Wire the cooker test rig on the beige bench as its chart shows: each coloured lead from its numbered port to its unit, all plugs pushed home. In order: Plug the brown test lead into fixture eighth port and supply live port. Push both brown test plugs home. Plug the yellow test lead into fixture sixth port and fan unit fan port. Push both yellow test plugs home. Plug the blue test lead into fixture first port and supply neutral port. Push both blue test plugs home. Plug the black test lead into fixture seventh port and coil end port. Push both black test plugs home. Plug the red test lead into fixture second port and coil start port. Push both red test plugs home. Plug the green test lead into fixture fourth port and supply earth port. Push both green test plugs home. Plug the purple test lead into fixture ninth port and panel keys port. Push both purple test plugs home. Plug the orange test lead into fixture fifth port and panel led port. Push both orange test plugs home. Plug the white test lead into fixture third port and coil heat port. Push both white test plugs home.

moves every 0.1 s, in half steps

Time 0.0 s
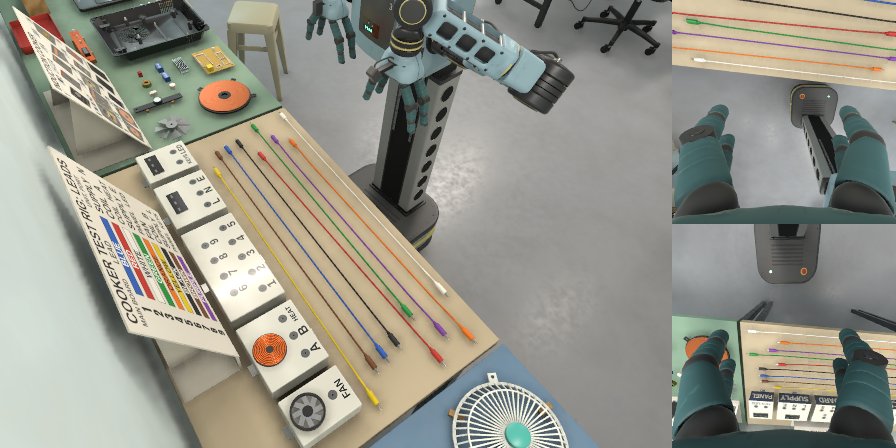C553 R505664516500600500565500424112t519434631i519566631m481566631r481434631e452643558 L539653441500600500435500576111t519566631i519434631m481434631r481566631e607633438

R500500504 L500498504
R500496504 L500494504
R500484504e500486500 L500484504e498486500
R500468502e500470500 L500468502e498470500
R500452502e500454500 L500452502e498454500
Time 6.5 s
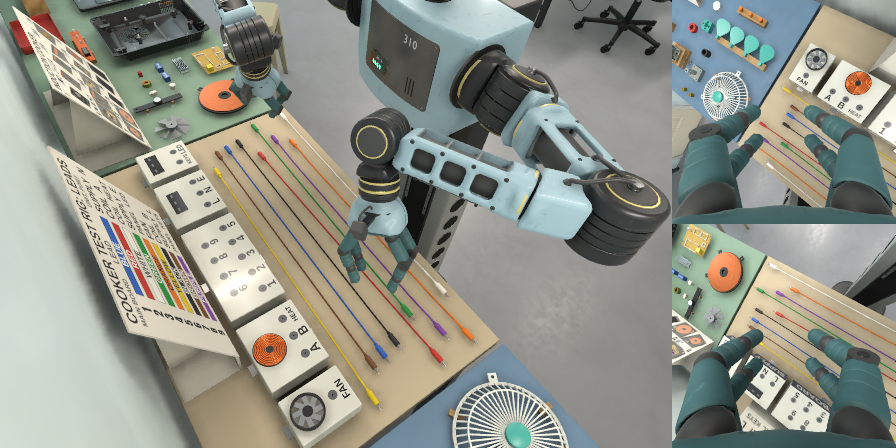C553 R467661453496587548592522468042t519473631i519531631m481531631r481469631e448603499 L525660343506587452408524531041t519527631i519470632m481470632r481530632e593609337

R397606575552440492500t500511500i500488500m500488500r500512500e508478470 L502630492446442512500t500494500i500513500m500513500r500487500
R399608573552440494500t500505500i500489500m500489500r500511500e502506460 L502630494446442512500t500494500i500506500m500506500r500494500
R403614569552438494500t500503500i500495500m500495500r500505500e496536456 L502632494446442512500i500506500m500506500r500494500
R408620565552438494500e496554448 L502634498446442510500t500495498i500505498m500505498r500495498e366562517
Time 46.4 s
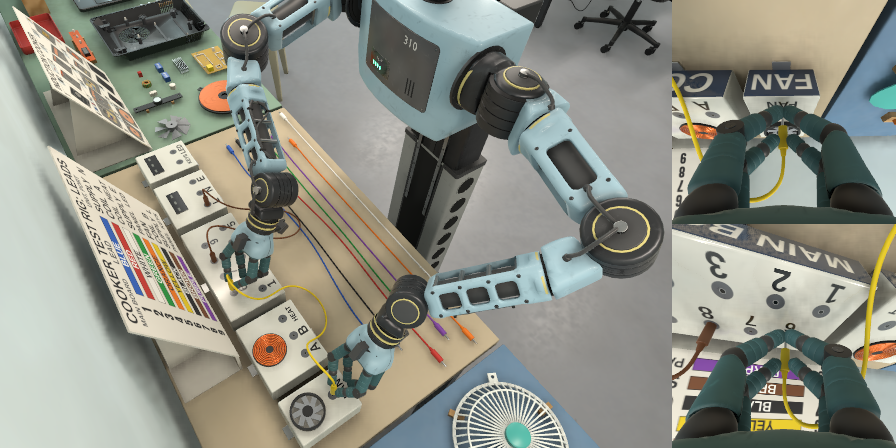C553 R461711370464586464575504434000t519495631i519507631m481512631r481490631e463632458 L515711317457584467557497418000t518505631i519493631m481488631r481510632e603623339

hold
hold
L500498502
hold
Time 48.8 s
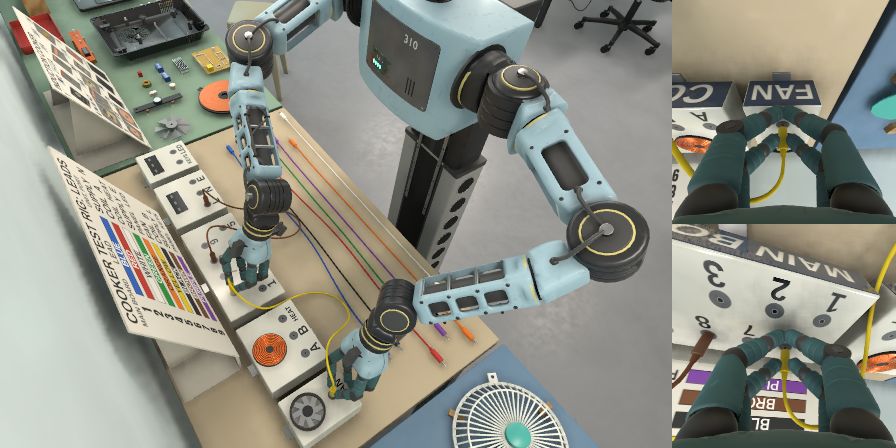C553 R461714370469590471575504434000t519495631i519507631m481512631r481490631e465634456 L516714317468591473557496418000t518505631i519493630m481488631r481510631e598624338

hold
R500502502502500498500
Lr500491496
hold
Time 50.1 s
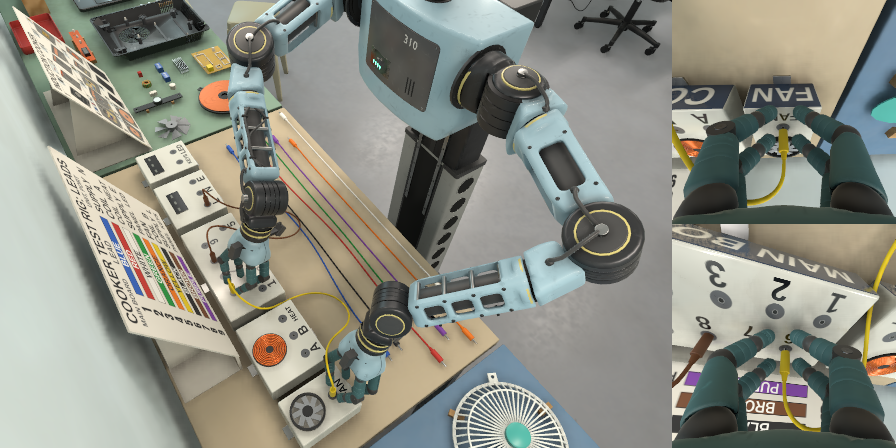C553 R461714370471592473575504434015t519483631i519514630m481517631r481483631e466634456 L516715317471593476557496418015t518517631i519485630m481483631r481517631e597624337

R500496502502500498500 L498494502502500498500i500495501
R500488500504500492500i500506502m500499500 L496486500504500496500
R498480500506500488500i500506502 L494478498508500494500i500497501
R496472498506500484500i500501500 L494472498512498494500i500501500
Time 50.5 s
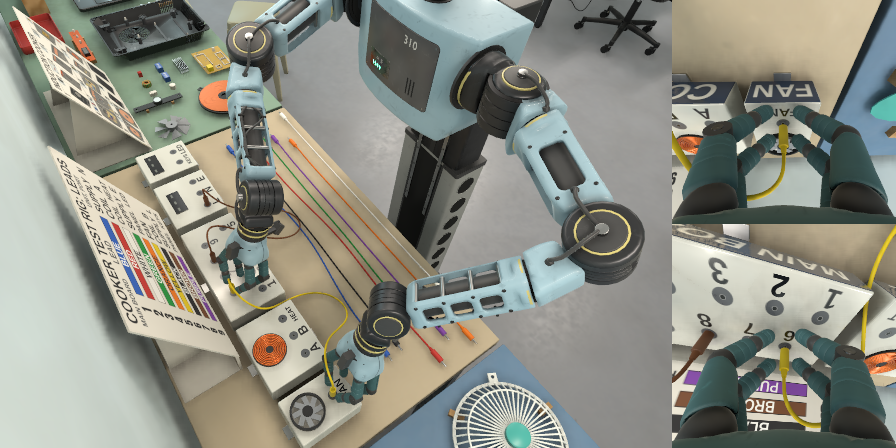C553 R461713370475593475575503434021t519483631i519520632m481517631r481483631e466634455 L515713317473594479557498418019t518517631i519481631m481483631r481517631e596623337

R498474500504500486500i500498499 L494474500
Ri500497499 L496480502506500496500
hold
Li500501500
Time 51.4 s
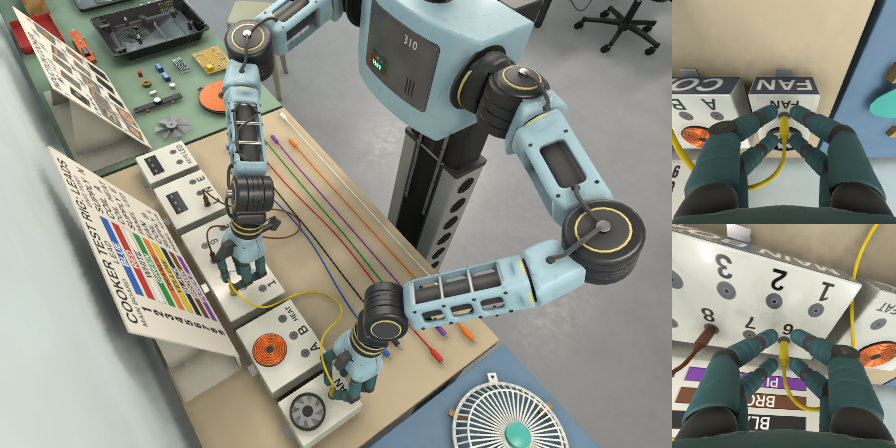C553 R460710370480595476575500434010t519487631i519514631m481513631r481486631e466633456 L514710317475595482557499418010t518513631i519487631m481487631r481513631e596622337

Rt500506500i500495500m500495500r500505500 Lt500494500i500505500m500505500r500495500
Rt500506500i500495500m500495500r500505500 Lt500495500i500505500m500505500r500495500
Rt500506500i500495500m500495500r500505500 Lt500494500i500505500m500505500r500495500
Ri500495500m500499500r500499500 Lt500494500i500505500m500501500r500499500
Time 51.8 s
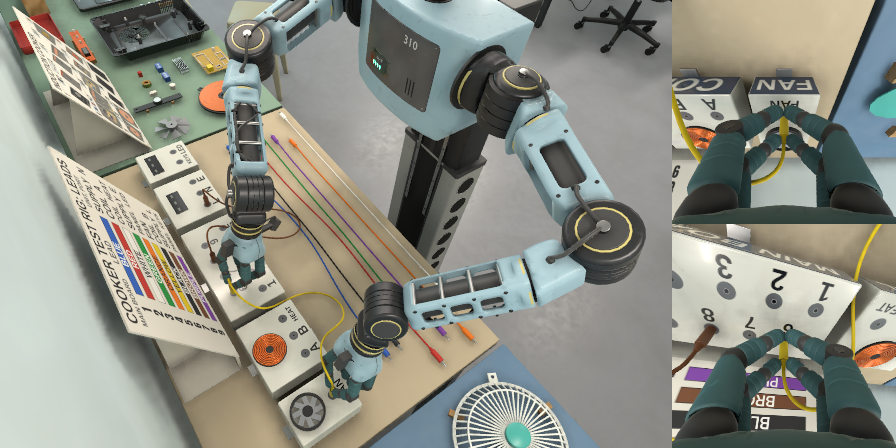C553 R461710370479595476575500434000t519494631i519509631m481509632r481489632e466633456 L514710317475595482557499418000t518506631i519492631m481490632r481510632e596622337

R500498502t500506500i500495500r500499500 L502500502t500494500i500505500
R500500502i500494499m500500499 L502502500t500494499i500506499m500500499r500500499
R500502502t500505499i500493499 L502504500t500495499i500507499
R500504502i500492499r500501500 L502506502t500495498i500506497m500504498r500495498
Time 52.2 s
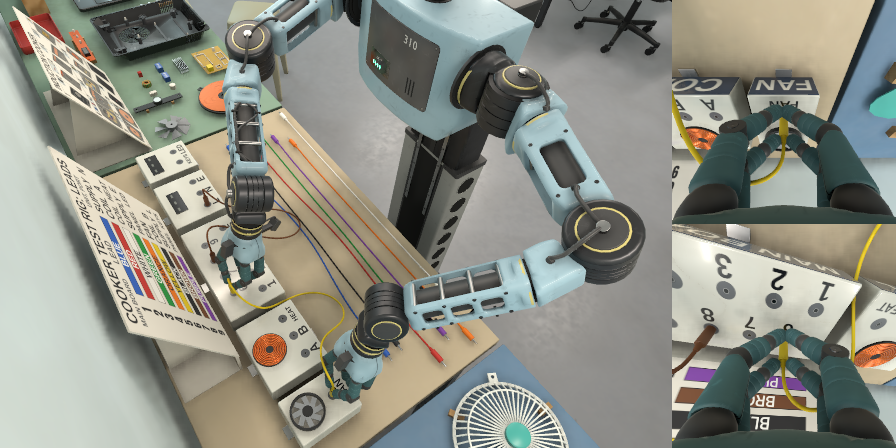C553 R460710370480595476575500434000t519496633i519508633m481510631r481488631e466633455 L514710316475595482557499418000t518504633i519492633m481490631r481510631e596623337

R500508502t500506497i500493497m500496498r500505498 L500508502t500489494i500516492m500515494r500485494
R500510502t500509495i500488494m500491496r500510496 L500512502t500492496i500512494m500510497r500490497
R500514502t500509496 L500514502r500491497
R500516502 L500518502
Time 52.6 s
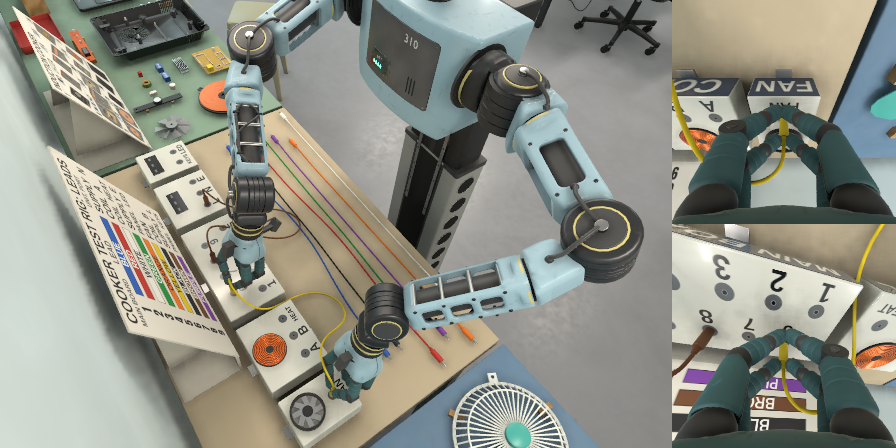C553 R461711370479595476575500434000t519497632i519508633m481509630r481490631e466634455 L514711317474595481557499418000t518503632i519492632m481491631r481509631e595623337

R500518502m500492497r500508497 L500520502502500500500
R498518502 L500520500
hold
hold
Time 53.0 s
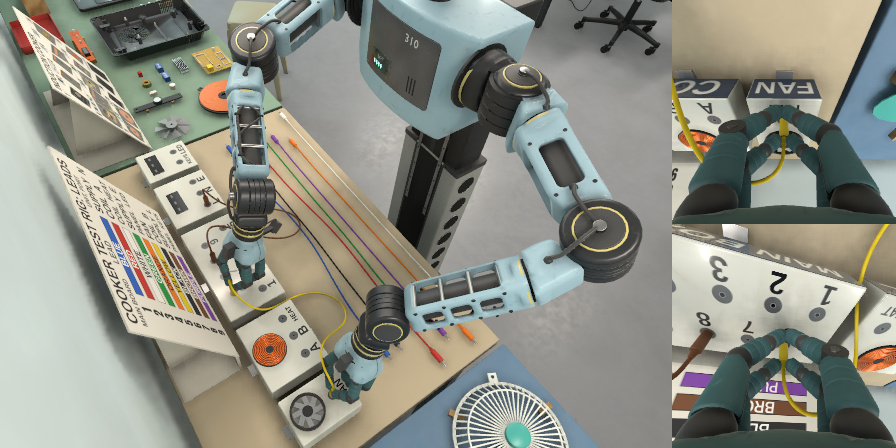C553 R461712370479595476575500434000t519497632i519508633m481509630r481490631e467635455 L514712317473595482557500418000t518503632i519492632m481491631r481509631e595623337

hold
R498504502 L500508502
R498500502t500505497i500492496m500494498r500506498 L502504502t500496497i500509495m500507497r500493497
R498496502t500496499i500500498m500501500r500499500 L502498502t500505499i500500498m500499499r500501499
R498492502t500487499i500508498m500508500r500494500 L502496502t500513499i500492499m500493500r500507500
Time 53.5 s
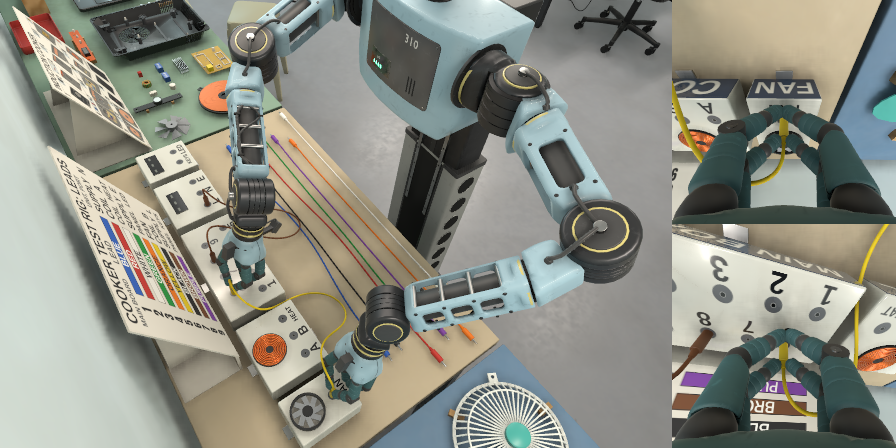C553 R461712370479595476575500434000t519496632i519508632m481509630r481489631e467635455 L514712316474595482557500418000t518505631i519492632m481490631r481509631e595623337

Rt500486499i500510499m500509500r500492500 L500494502t500513499i500490499m500492500r500509500
R500494504m500509501 Lt500510500i500491500m500491501r500509501
Rm500505501 Lr500505500
Lm500498500r500502500
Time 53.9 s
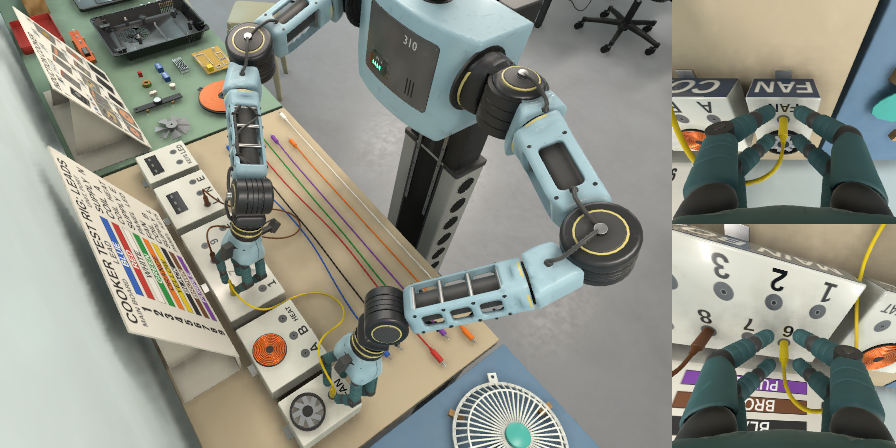C553 R460712369479595476575500434019t519482631i519517631m481518631r481482631e466634455 L514712316474595483557500418018t518518631i519483631m481482631r481518631e596623337

hold
Rm500499500
R500498502 L502498502
R502492504e500490496 L502492504
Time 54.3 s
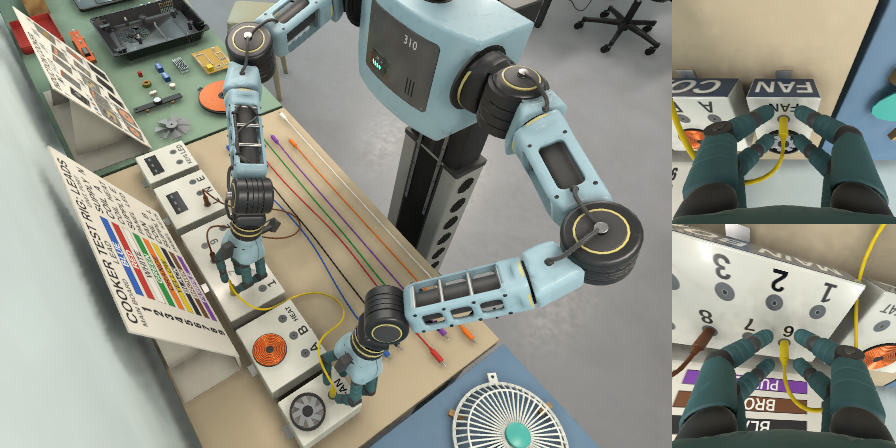C553 R460711370480595476575500434020t519482631i519518631m481518631r481481631e466634455 L514711316474595483557500418020t518518631i519482631m481481631r481519631e596623337

R504482508 L506484506
R508470512 L510470510
R512460518m500501500 L514460512
R512458518 L512462512
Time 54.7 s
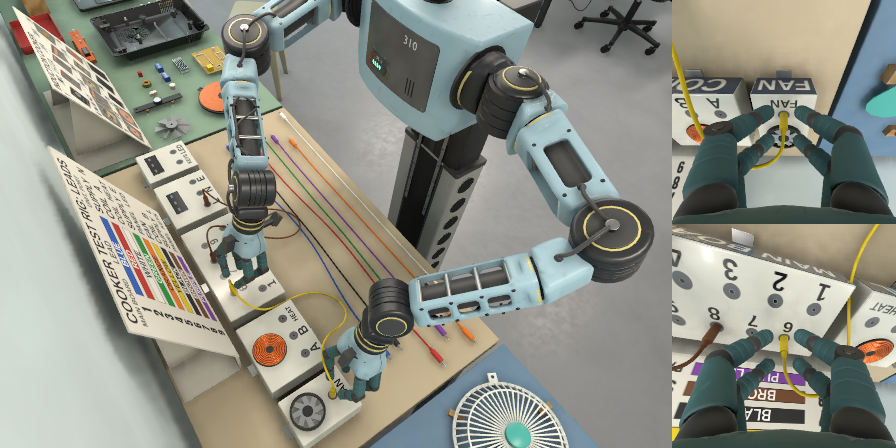C553 R461707371479595476575500434020t519482631i519518631m481518631r481481631e464631456 L516707317474595482557500418020t518518631i519482631m481481631r481519631e598622338

R510462518502500500500 L510470510
R506460524506498500500 L508472508498502496500
R502454538510494498500 L508468508498508490500
R496448562520486498500 L510458512496516480500
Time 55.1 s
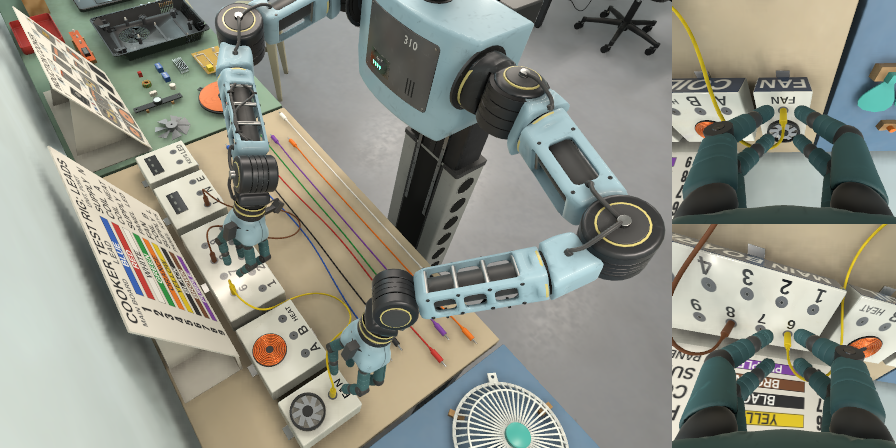C553 R462700375480596479576502435020t519482631i519518631m481519631r481481631e461627459 L517702318477596482555498416020t518518631i519482631m481481631r481519631e601622338

R491446586530478498500 L514450518494524468500
R485448612542470498500e468456542 L520444526492534456500
R479454632552466496500e468456546 L526442534492542448500
R475462646558462496500 L530446544490546442500
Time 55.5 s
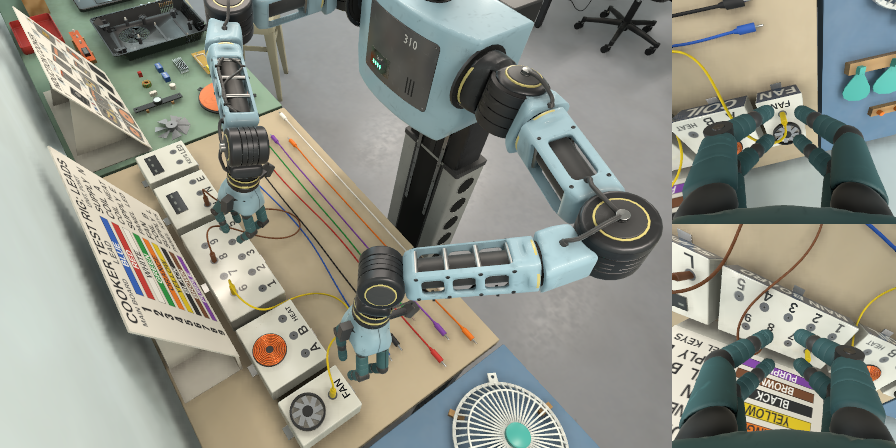C553 R460692393483598497586514450020t519482631i519518631m481519631r481481631e455620466 L521694322495598481537484408020t518518631i519482631m481481631r481519631e598619337

R471470652562460496500e482476530 L532456552490548438500e440474488
R471480652564458496500e480474542 L534470558490548436500e450480488
R469488654566458496500e484478536 L534484560490548436500e422480491
R469494652564458496500e486482534 L534498562488550436500
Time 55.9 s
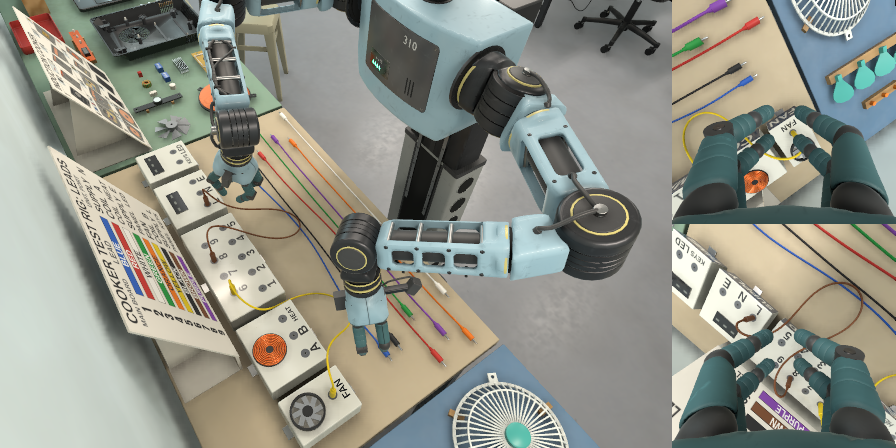C553 R455689417481595525594524477020t519482631i519518631m481519631r481481631e451616474 L527690330521594473504472404020t518518631i519482631m481481631r481519631e590617336

R469500652564458496500 L530510560488550436500
R469510650564458496500 L528526558488550436500
R469516648566458496500 L524536556490548436500
R469524646566458496500 L520546550490548436500
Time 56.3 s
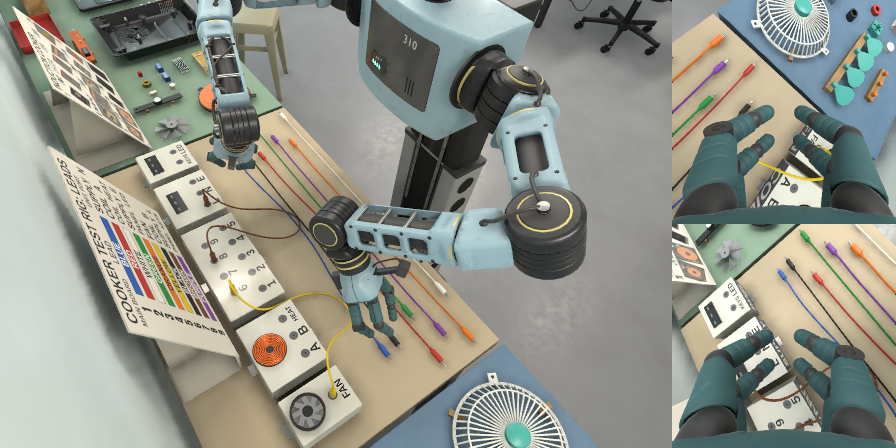C553 R449691441474582550596525508020t519482631i519518631m481519631r481481631e449614481 L532693339543580459468471410020t518518631i519482631m481481631r481519631e575616335

R469530644566458496500e494510518 L514552544490548438500
R471540640564458496500 L510560538490550438500
R473550636564458496500 L506564534490550440500
R475562626560460496500 L504566528490548442500
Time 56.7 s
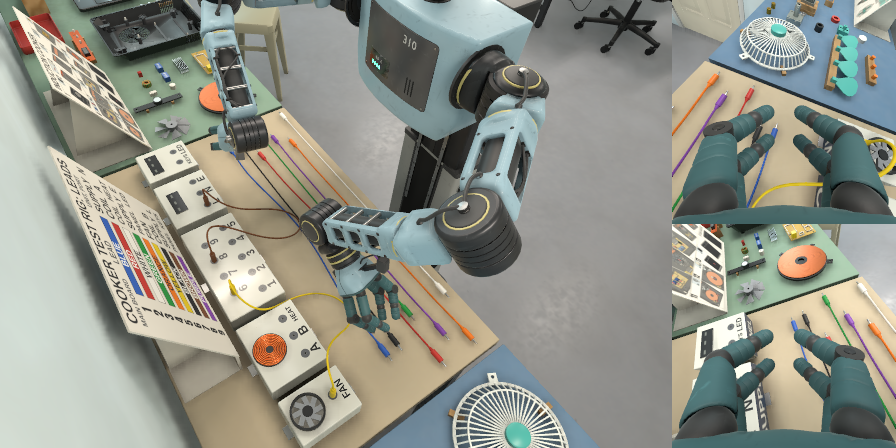C553 R444697463462563568592515537020t519482631i519518631m481519631r481481631e448616484 L533703344554560441437483425020t518518631i519482631m481481631r481519631e556623340

R479570612556462498500 L502566522490544448500
R483576592546468498500 L500562516492536456500
R487576572536474498500 L500554512494528466500
R492572550524482498500 L500544508496518478500
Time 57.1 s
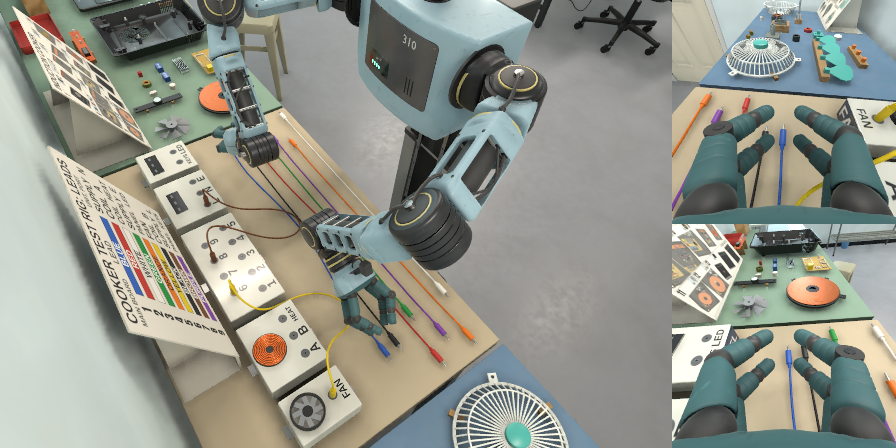C553 R441708477451545574584502554020t519482631i519518631m481519631r481481631e449624483 L533712346554544428421497439020t518518631i519482631m481481631r481519631e543633348

R496564534514490500500 L502536506
R500552520 L502528504500506496500
R500538510 L502520502
R502522504
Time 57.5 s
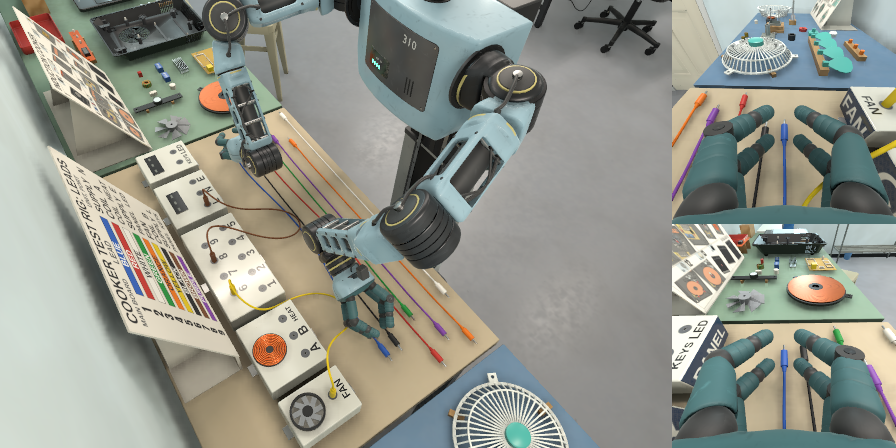C553 R440716480448542575582500557020t519482631i519518631m481519631r481481631e450632481 L533716347553542426419500442020t518518631i519482631m481481631r481519631e540637351

hold
hold
R502500502
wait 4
R502500500
hold
hold
R502498500
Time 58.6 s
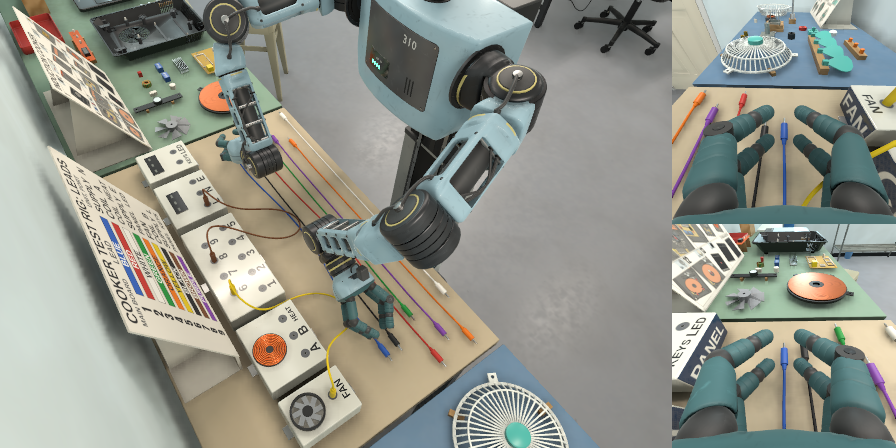C553 R440717480448542575582500557020t519482631i519518631m481519631r481481631e450633481 L533717347553542426419500442020t518518631i519482631m481481631r481519631e540637351

Re502496492
R502498500
hold
hold
